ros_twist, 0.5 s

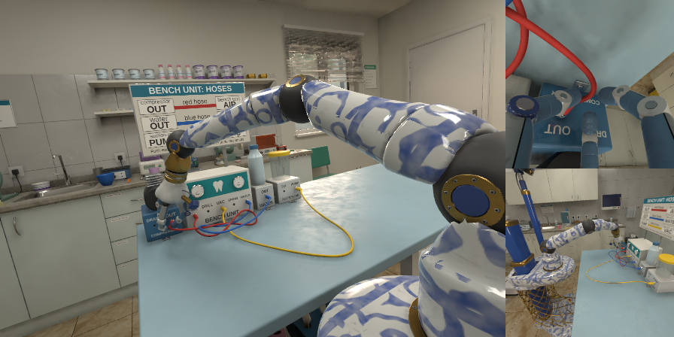R 688 259 62, 34 25 -91, 0 96 27, 23, tips 0 -19 146, 17 10 146, -17 10 146. Base. Camera -28 306 299, 89 -43 -16, -45 -88 -12

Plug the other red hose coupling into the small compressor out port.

twist: {linear: {x: 0.006, y: -0.001, z: 0.000}, angular: {x: 0.00, y: 0.00, z: 0.00}}
gripper: {position: 0.024}
thumb: {thumb_x: 0.000, thumb_y: -0.003, thumb_z: 0.002}
index: {index_x: 0.000, index_y: 0.000, index_z: 0.000}
middle: {middle_x: 0.000, middle_y: 0.000, middle_z: 0.000}
cmd_vel: {linear: {x: 0.000, y: 0.000}, angular: {z: 0.000}}
